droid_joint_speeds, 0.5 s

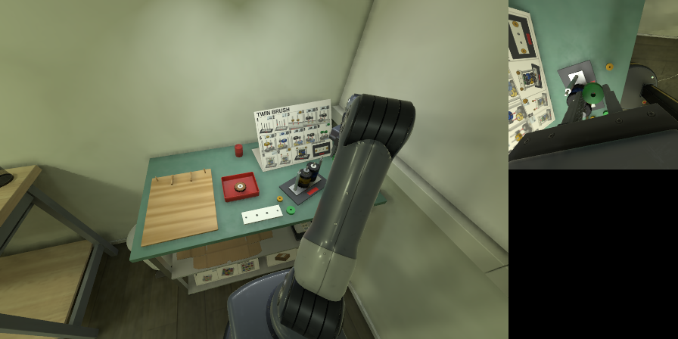R joints 40 44 61 0 76 31, 478 -356 1018, 0 0 -100, -95 -33 0, 37. Torso joints 516. Base. Head -16 46. Camera 18 130 1543, 67 -19 -72, -28 -96 0

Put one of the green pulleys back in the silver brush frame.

[-0.27, 0.02, 0.08, 0.00, -0.10, 0.27, 0.74, 0.000, 0.000, 0.000, 0.000, 0.00, 0.00]
